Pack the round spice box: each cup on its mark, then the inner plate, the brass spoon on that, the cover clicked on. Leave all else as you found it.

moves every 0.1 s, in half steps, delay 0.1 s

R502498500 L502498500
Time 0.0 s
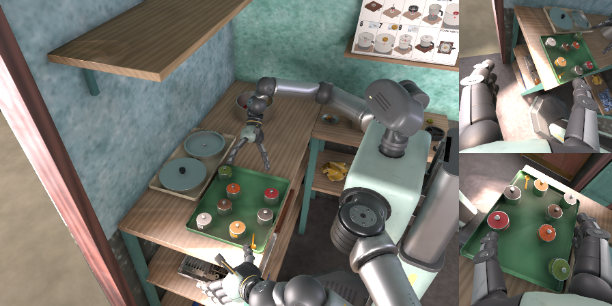C540 R512715492483565426404471497126t500425645i523574647m500574647r477574647e596683562 L492694368462563568571473565126t500576645i523426647m500426647r477426647e588675295

E492500
E470499
E439498
E406497
E379496
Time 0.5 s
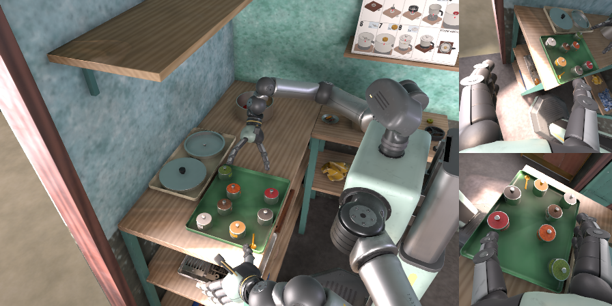C540 R512715492483565426404472497126t500425645i523574647m500574647r477574647e596683562 L492694367462563568571473565126t500576645i523426647m500426647r477426647e588675295

L504498502 E360495
E353495
E356495
E372496
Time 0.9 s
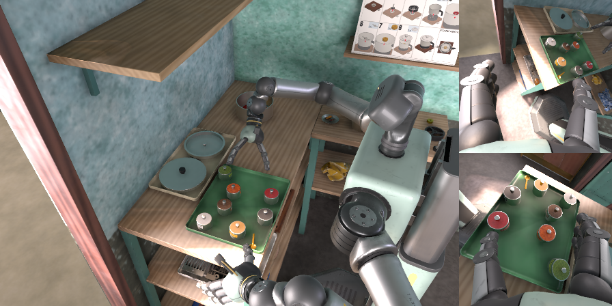C540 R512715492483565426404471497126t500425645i523574647m500574647r477574647e596683562 L492694368462563568571473565126t500576645i523426647m500426647r477426647e588675295

E399497
E434498
hold
hold
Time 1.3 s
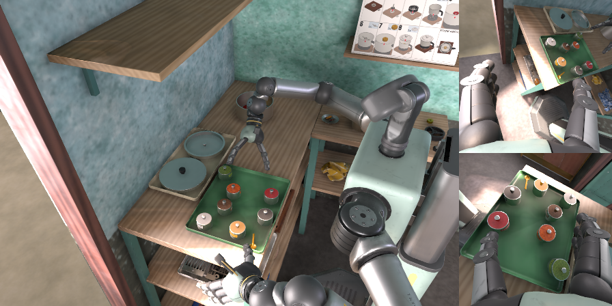C540 R512715492483565426404471497126t500425645i523574647m500574647r477574647e596683562 L492694368462563568571473565126t500576645i523426647m500426647r477426647e588675295

hold
hold
hold
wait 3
R504500502 L502494501
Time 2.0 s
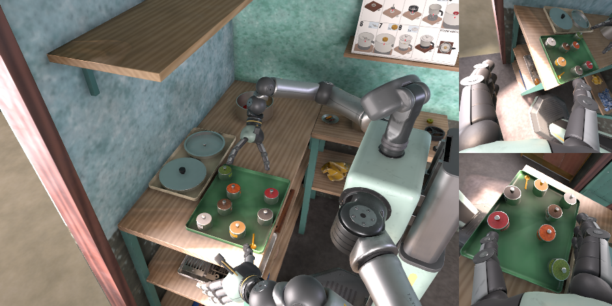C540 R512715492483565426404471497126t500425645i523574647m500574647r477574647e596683562 L492694368462563568571473565126t500576645i523426647m500426647r477426647e588675295

Re500498500 L502490501e496492500
L503488499e498488499
L504486500e500486500
Re502492501 L504484500e500484500
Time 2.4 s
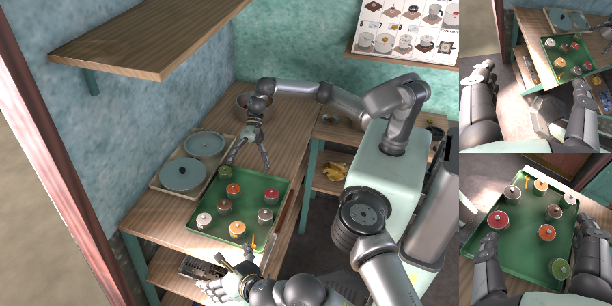C540 R512715492483565426404471497126t500425645i523574647m500574647r477574647e596682562 L492692367462563568571473565126t500576645i523426647m500426647r477426647e588674295

R503500499e503490499 L502480501e498480499
Re503490499 L502476501e496478500
Re501486498 L502472501e496474500
Re503486499 L504472502e498472499
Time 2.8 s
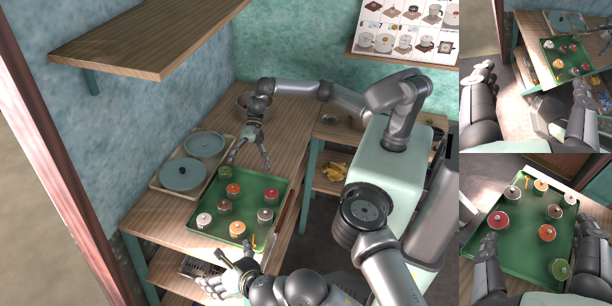C540 R512715492483565426404472497126t500425645i523574647m500574647r477574647e596680562 L492688367462563567571473565126t500576645i523426647m500426647r477426647e588670295

Re503486499 L504470502e498470499
Re503486499 L504466500e496470500
Re504482497 L503462499e497466501
R504500500e504482497 L502462501e498464499
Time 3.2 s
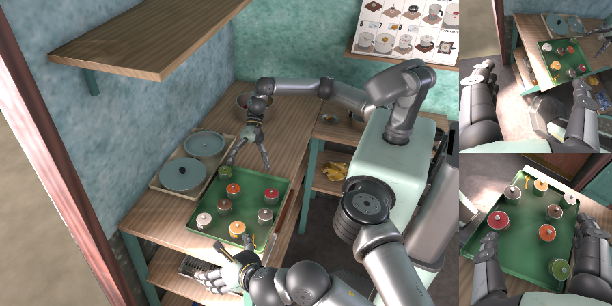C540 R512715492483565426404471497126t500425645i523574647m500574647r477574647e597677562 L492681368462563567571473565126t500576645i523426647m500426647r477426647e588663295

Re504480497 L502460501e497462501
Re502478496 L504458502e496462500
Re502476496 L504456500e498458499
Re502476496 L504456500e498458499
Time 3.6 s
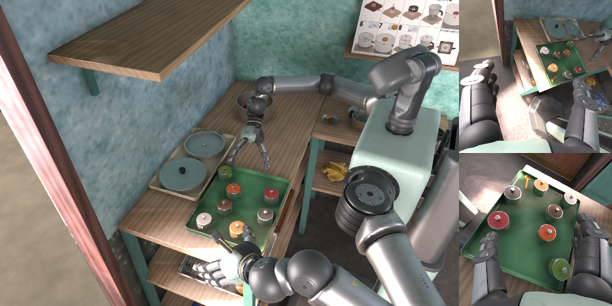C540 R512715492483565426404472497126t500425645i523574647m500574647r477574647e598673561 L492672368462563568571473565126t500576645i523426647m500426647r477426647e588655295

Re500478496 L502454501e497458501
Re500478496 L502456501e496460500
Re500476496 L504458502e497460501
Re500478496 L504460502e498460499
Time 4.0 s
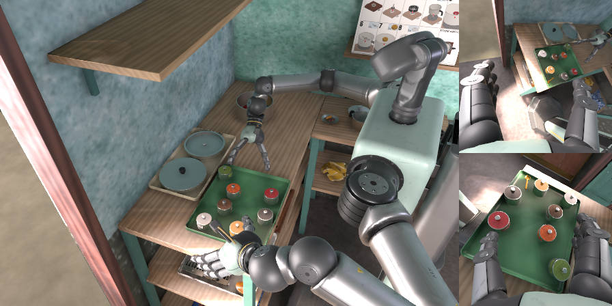C540 R512715492483565426404472497126t500425645i523574647m500574647r477574647e598668561 L492663368462563568571473565126t500576645i523426647m500426647r477426647e588646295

Re500478496 L504460500e498462499
Re500478496 L503462499e498464499
Re498480495 L502466501e498466499
Re499480493 L504466502e497468501
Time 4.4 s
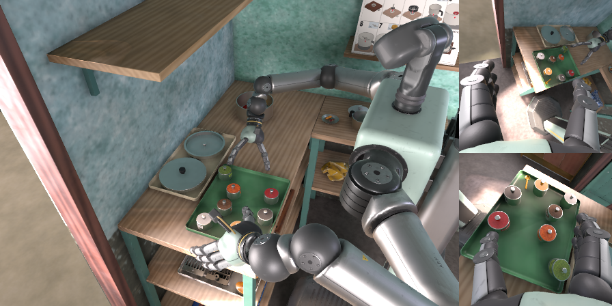C540 R512715492483565426404472497126t500425645i523574647m500574647r477574647e598662559 L492654367462563568571473565126t500576645i523426647m500426647r477426647e588636295

Re499476493 L504460502e498462499
Re499476493 L504458500e498460499
R504498500e497476492 L504458500e498460499
Re497472492 L502456501e498458499
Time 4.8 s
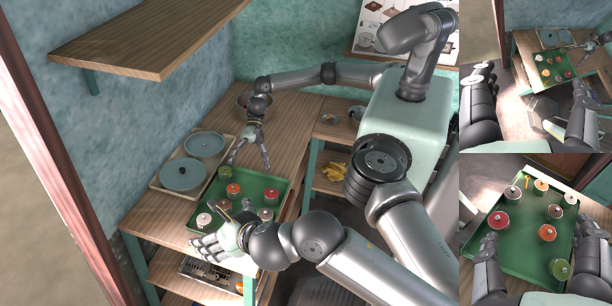C540 R512715492483565426404471497126t500425645i523574647m500574647r477574647e598658558 L492647368462563568571473565126t500576645i523426647m500426647r477426647e588630295

Re497472492 L502456501e498456499
Re496476491 L504458500e498458499
Re496474491 L504458500e498460499
Re496472491 L504458502e498458499
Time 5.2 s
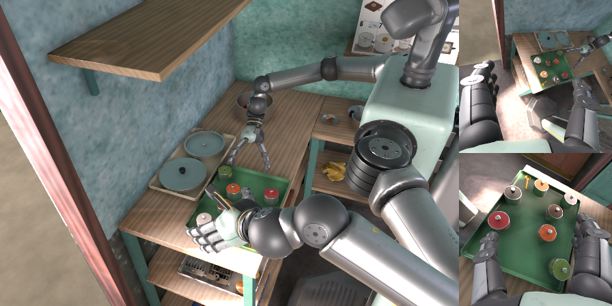C540 R512715492483565426404471497126t500425645i523574647m500574647r477574647e598652557 L492638367462563568571473565126t500576645i523426647m500426647r477426647e588621295

Re494474490 L504460502e498458499
Re494474490 L504462502e498460499
Re494474490 L503464499e498462499
R504498500e495476488 L503466499e500462500
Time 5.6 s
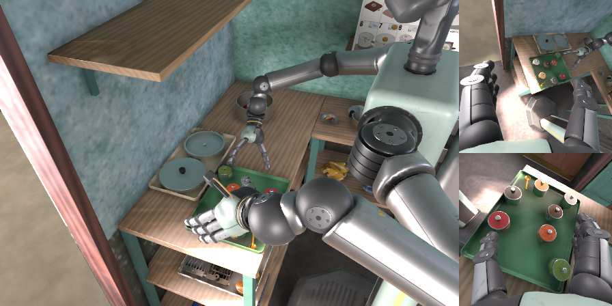C540 R512715492483565426404471497126t500425645i523574647m500574647r477574647e597647555 L492630368462563568571473565126t500576645i523426647m500426647r477426647e588613295

Re494478490 L504468502e500466500
Re493482492 L504470502e498472499
Re495486493 L504474500e496478500
R502496501e495486493 L504476502e496480500
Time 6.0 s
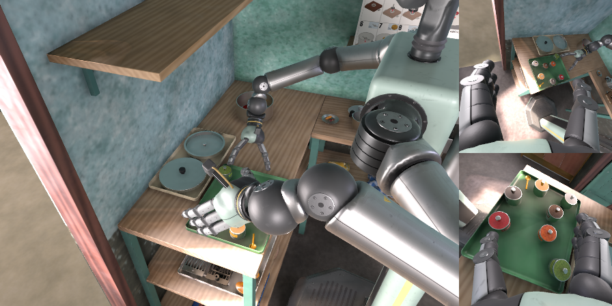C540 R512715492483566426404472497126t500425645i523574647m500574647r477574647e596642553 L492624367462563568571473565126t500576645i523426647m500426647r477426647e588605295

Re495488493 L504480502e498482499
L504484500e499484497
L504486500e498488499
L504488502e496490498
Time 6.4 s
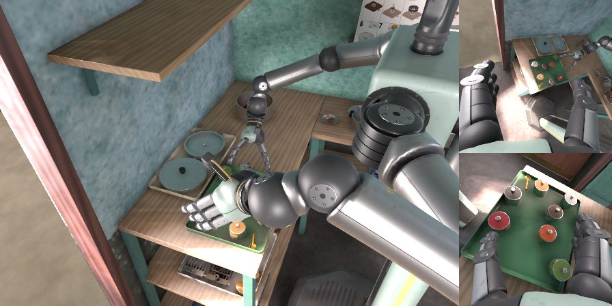C540 R512715492483566426404472497126t500425645i523574647m500574647r477574647e595639551 L492620367462563568571473565126t500576645i523426647m500426647r477426647e588602295

hold
L502494501
hold
hold
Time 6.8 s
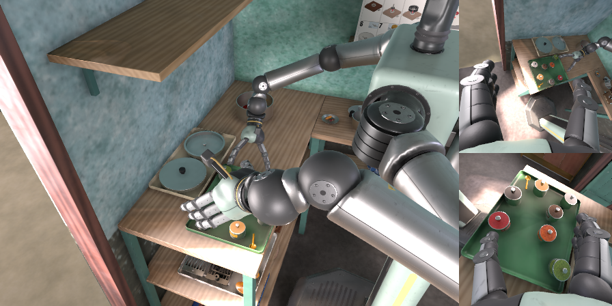C540 R512715492483566426404471497126t500425645i523574647m500574647r477574647e595639551 L492619368462563568571473565126t500576645i523426647m500426647r477426647e588600295

L504498500
hold
R504496502t500501500i500499500m500499500r500499500
R508494502505506503500t500505500i500495500m500495500r500495500
R510492503512516504500t500508500i500492500m500492500r500492500
R516490504518522505500t500510500i500490500m500490500r500490500
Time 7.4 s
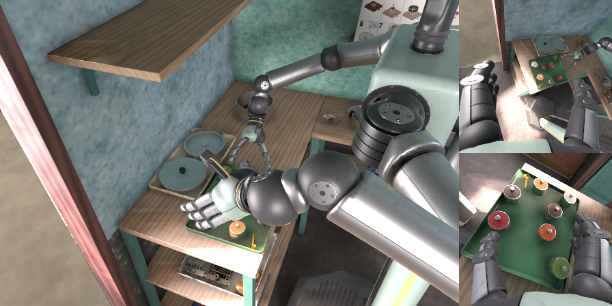C540 R512714492478568430405470501122t500429645i523569647m500569647r477569647e599639553 L492619367462563568571473565126t500576645i523426647m500426647r477426647e588600295

R518488505520528506500t500510500i500489500m500489500r500489500
R518486505520530508500t500508500i500489500m500489500r500489500
R517486506520530508500t500507499i500489499m500489499r500489499
R517486506520530508500t500506499i500489499m500489499r500489499
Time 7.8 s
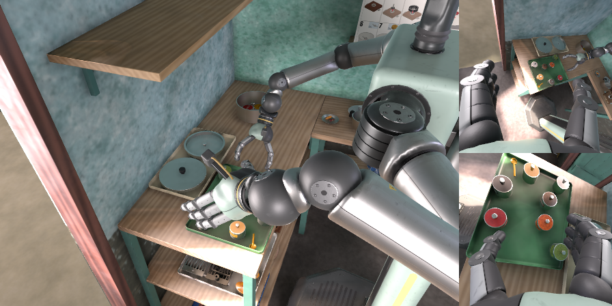C540 R515712494461576448408464516099t500439646i523556647m500556647r477556647e612640558 L492619367462563568571473565126t500576645i523426647m500426647r477426647e588600295

R517486506520530508500t500506500i500489500m500489500r500489500
R517486506520530508500t500507499i500489500m500489500r500489500
R520486506520530508500t500508499i500489500m500489500r500489500e525500504
R519486507520532508500t500510500i500488500m500488500r500488500e519500503
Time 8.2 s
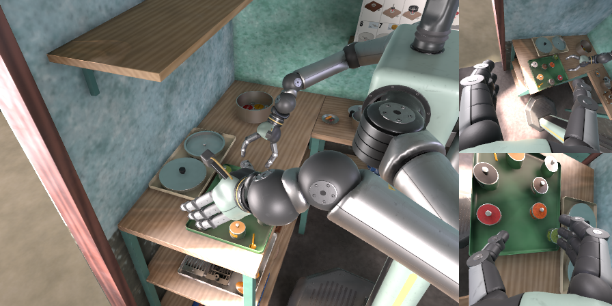C540 R518709496447580470416456531079t500446645i523543646m500543646r477543646e619641559 L492619367462563568571473565126t500576645i523426647m500426647r477426647e588600295

R519486507518532509500t500510500i500488500m500488500r500488500
R519488507518532509500t500510500i500488500m500488500r500488500
R520486510518532509500t500510500i500488500m500488500r500488500
R520486510518532509500t500510500i500488500m500488500r500488500
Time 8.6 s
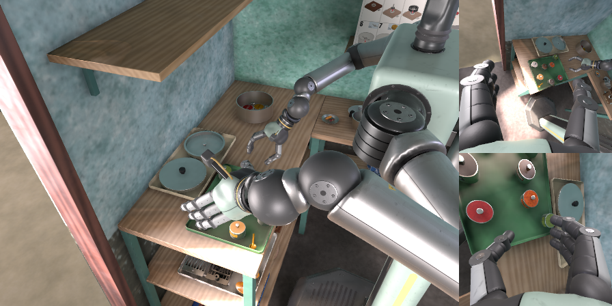C540 R521707498439579492426447542058t500455645i523531647m500531647r477531647e622642559 L492619367462563568571473565126t500576645i523426647m500426647r477426647e588600295

R519486512517532511500t500511500i500490500m500490500r500490500
R519484512517532511500t500512500i500495500m500495500r500495500e498510495
R521482516517532511500t500512500i500496500m500496500r500496500e480490503
R524482519514534512500t500512500i500498500m500498500r500498500e457464514
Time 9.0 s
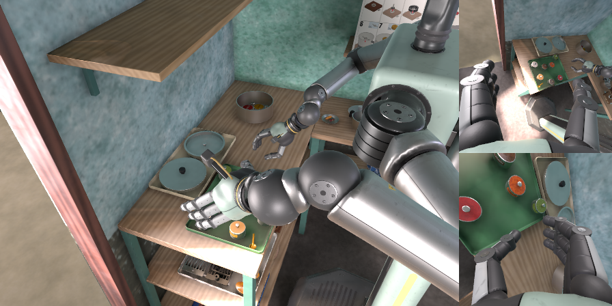C540 R526703501434572519444435551034t500468645i523520647m500520647r477520647e621645557 L492619367462563568571473565126t500576645i523426647m500426647r477426647e588600295

R529480526511534510500t500503500i500499500m500499500r500499500e439446518
R535472541505536507500t500508498i500495499m500495499r500495499e474462516
R537468546497534505500t500501500i500499500m500499500r500499500e525494508
R526476532493520501500t500505500i500501500m500501500r500501500e564532495
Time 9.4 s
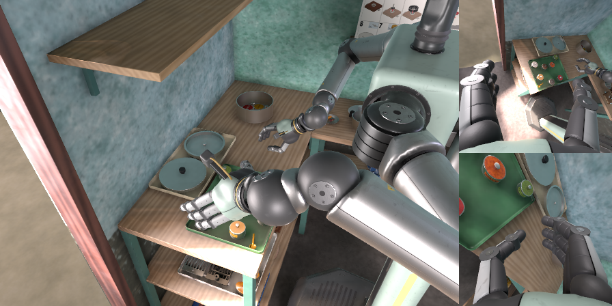C540 R532698509437568538461430561023t500476644i523517646m500517646r477517646e617638560 L492619367462563568571473565126t500576645i523426647m500426647r477426647e588600295

R520486522491508495500t500503500i500499500m500499500r500499500e581554483
R510488512489502494500t500513496i500494498m500494498r500494498e580570467
R506488514490500497500t500501500i500501500m500501500r500501500e581574452
R503488513492498498500t500500501e576578436
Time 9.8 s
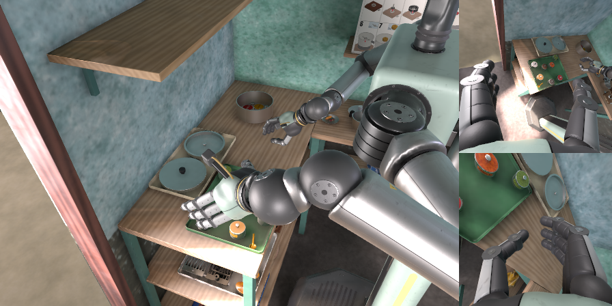C540 R535696512441573535461437567016t500482643i523515646m500515646r477515646e631648556 L492619368462563568571473565126t500576645i523426647m500426647r477426647e588600295

R505488516493498496500e569582419
R505486516492498494500e559590386
R507488522490498493500e547598349
R509492525488498489500e522588336 L504498500
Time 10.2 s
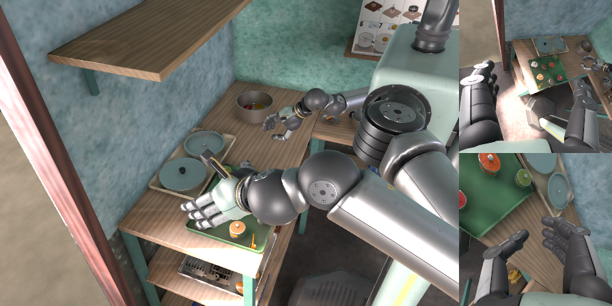C540 R536694515445579528457445572022t500479645i523519646m500519646r477519646e649674526 L492619368462563567571473565126t500576645i523426647m500426647r477426647e588600295

R510494523488498489500e488560366
R505494521488496489500
R502494517489494490500
R503496513493496492500
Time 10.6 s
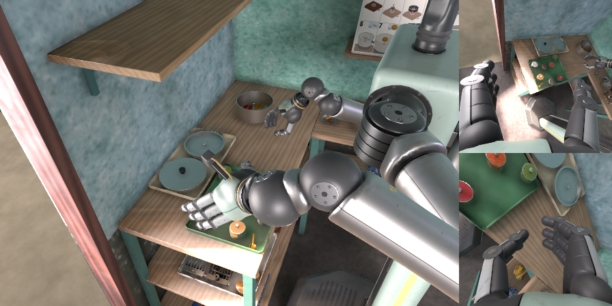C540 R538693519451585519452455575022t500479645i523519646m500519646r477519646e647683503 L492619367462563568571473565126t500576645i523426647m500426647r477426647e588600295

R503498506496498495500e486504484
Re495500493
hold
R502498501
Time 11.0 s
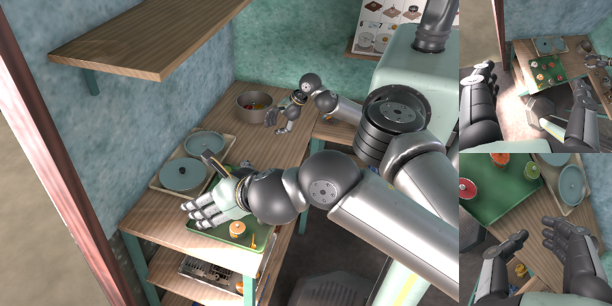C540 R539693520453587516449459576022t500479645i523519646m500519646r477519646e642685497 L492619368462563568571473565126t500576645i523426647m500426647r477426647e588600295

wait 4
R504498502
hold
R504498500
hold
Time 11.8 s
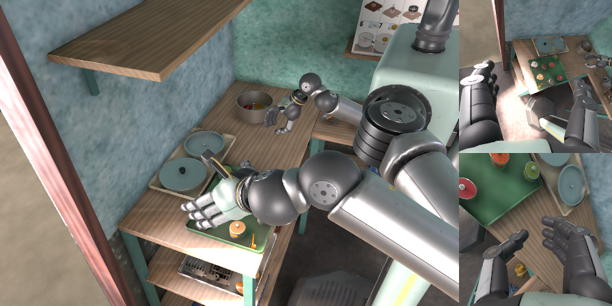C540 R539693520453587516449459576022t500479645i523519646m500519646r477519646e642685497 L492619367462563568571473565126t500576645i523426647m500426647r477426647e588600295

hold
B500500501
B500497507
B500492519
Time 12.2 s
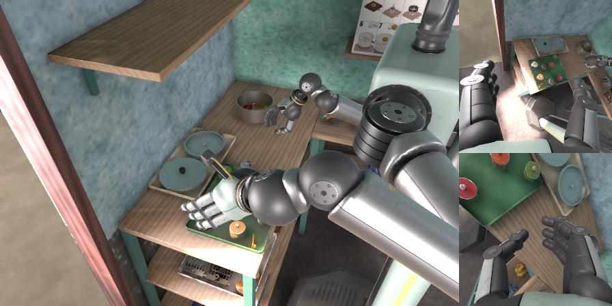C540 R538693520453587516449459575022t500479645i523519646m500519646r477519646e643685497 L492619367462563567571473565126t500576645i523426647m500426647r477426647e588600295

B500485532
B501480544
B501476554
B501473562
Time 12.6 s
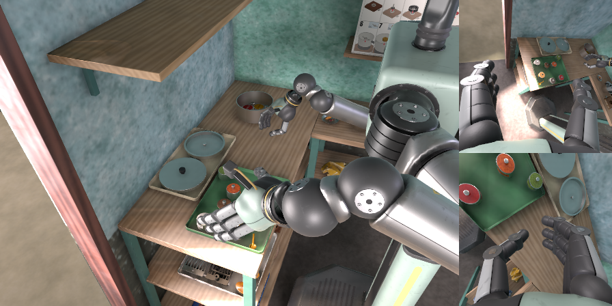C540 R532693516451587511441459570022t500479645i523519646m500519646r477519646e639685503 L502619360455563563564473572126t500576645i523426647m500426647r477426647e602600298

B501469570
B502467575
B502466577
R501500504 B502467576
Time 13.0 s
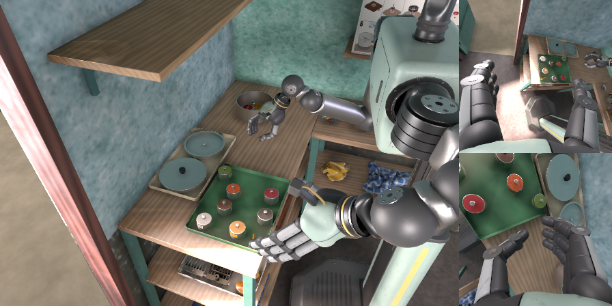C540 R520693508450587500428459556022t500479645i523519646m500519646r477519646e628685517 L524619348443563552547473584126t500576645i523426647m500426647r477426647e633600309

B502468574
B502469571
B502471566
B501475557
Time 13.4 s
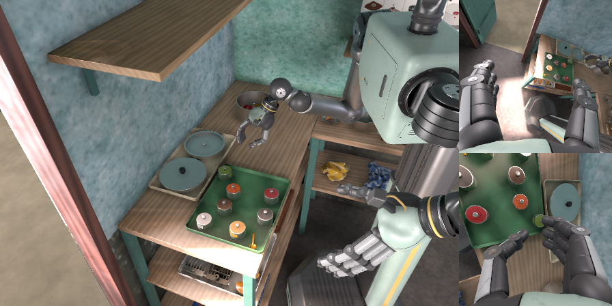C540 R510693497452587489418459539022t500479645i523519646m500519646r477519646e612685530 L549619342433563538528473592126t500576645i523426647m500426647r477426647e664600327

B501480546
B500485534
B500491522
B500496510
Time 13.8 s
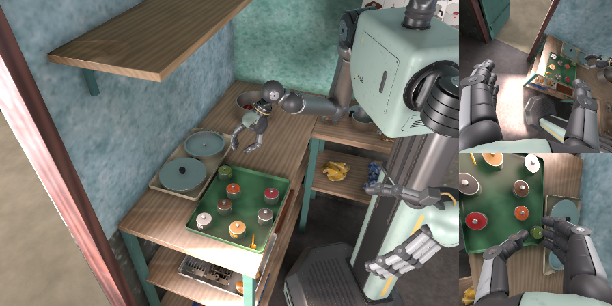C540 R505693490453587483413459528022t500479645i523519646m500519646r477519646e601685536 L563619341428563529516474595126t500576645i523426647m500426647r477426647e682600343

hold
hold
hold
hold
